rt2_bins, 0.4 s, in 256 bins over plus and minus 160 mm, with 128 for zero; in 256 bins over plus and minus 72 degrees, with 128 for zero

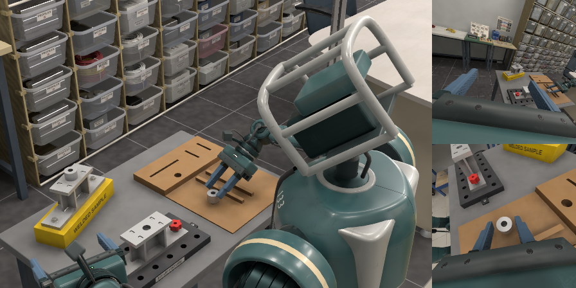R 502 -342 43, 32 71 -63, 91 -42 0, 46. L 395 318 363, 87 -46 -18, -46 -89 3, 110. Base. Camera -261 916 1124, 44 -72 -54, -86 -52 0

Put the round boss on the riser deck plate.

0 129 131 120 128 128 128 149 128 128 128 128 128 128 0 128 128 128
